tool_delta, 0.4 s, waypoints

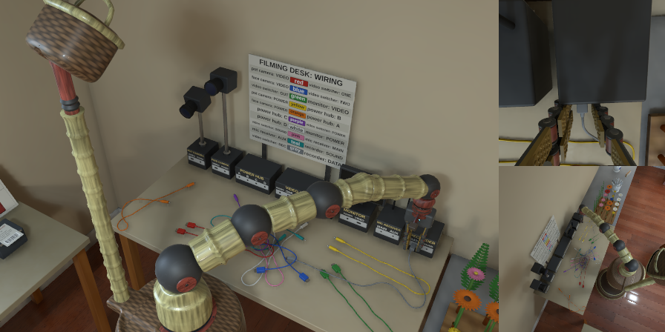R 573 1351 1220, 3 100 1, 86 -2 -51, 29. Base. Camera 2271, -1 63 78, 100 1 0

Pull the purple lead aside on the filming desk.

R490499486500500500499 B500500500
